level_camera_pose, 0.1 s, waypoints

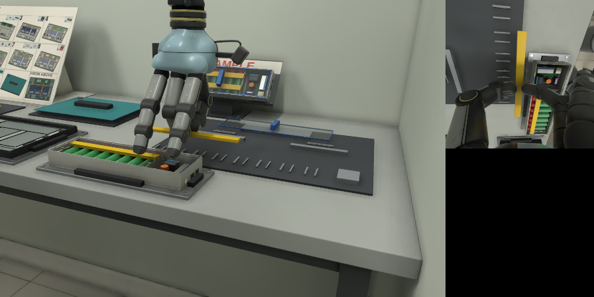R -57 207 647, -1 100 -6, -35 -6 -94, 7, tips 0 -17 158, 30 114 166, 0 13 160, -30 108 170. Base. Camera 269, 1 34 94, 100 -2 0
R486552412499600494465494406007t500500500i500500500m500500500r500500500 B500500500

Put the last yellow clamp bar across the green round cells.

R463552404499600497466497406000t500501499i500502499m500497499
